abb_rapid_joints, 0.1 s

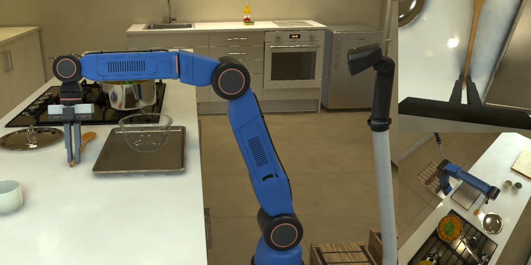R joints -4 14 76 15 89 -87, 939 41 9, 0 26 -97, -100 -1 0, 12. Camera 573 1334 546, -2 -94 -34, -100 2 -2
MoveAbsJ [-3.5,13.9,75.8,14.8,89.4,-87.1], vmax, fine, tool0;
g_MoveTo 11.8;

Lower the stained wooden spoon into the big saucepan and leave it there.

g_MoveTo 0.0;
